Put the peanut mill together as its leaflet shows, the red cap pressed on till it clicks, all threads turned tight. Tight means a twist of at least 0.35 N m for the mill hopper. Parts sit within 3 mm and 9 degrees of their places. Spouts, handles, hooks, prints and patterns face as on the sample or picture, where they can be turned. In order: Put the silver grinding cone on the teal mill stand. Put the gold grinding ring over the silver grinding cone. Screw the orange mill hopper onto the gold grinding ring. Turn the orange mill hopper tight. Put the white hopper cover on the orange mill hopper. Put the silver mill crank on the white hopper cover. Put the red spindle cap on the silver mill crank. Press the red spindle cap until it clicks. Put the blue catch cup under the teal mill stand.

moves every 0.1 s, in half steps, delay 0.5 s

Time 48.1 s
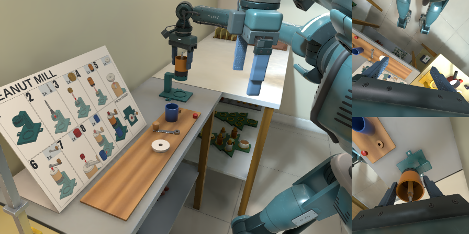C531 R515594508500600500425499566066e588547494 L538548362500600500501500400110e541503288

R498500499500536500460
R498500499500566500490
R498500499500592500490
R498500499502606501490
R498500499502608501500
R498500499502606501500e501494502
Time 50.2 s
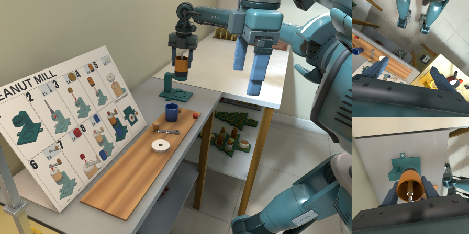C531 R515595508498600499590501456055e589547495 L538548362500600500501500400110e541503288

R498500499501532496500
hold
hold
hold
R500500500500500500500
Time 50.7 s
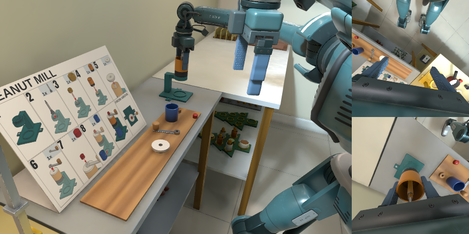C531 R515595508498600500526500403055e589547495 L538548362500600500501500400110e541503288

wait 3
R498500499501490498511
R498500499501476496500
R498500499501442496500
R500500500501408498500
R502500501499390498500
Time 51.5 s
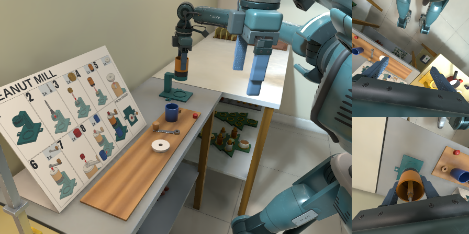C531 R515595508498600500516500401055e590547495 L538548362500600500501500400110e541503288

R502500501499388498500
R500500500500388500500
R500500500500386500500
R500500500500386500500
R500502500498386499500
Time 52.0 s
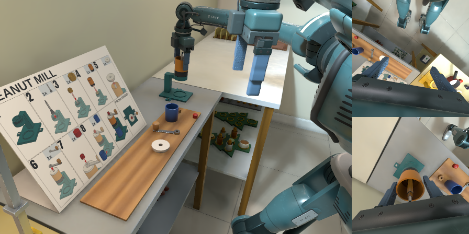C531 R515595508499600500561500420066e588547494 L538548362500600500501500400110e541503288

R499500502498388499500
R499500502500388500500
R500500500500386500500
R500500500500386500500
R500500500498386499500
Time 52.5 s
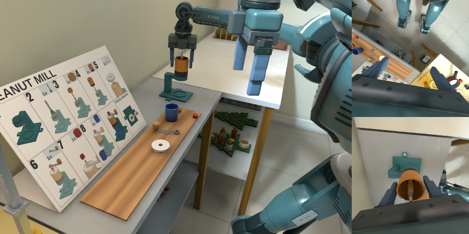C531 R515595508500600500599500510066e588547494 L538548362500600500501500400110e541503288

R500500500498386499500e499494502
R500500500498386499500
R500498500500386500500
R500500500500388500500
R500500500498388499500
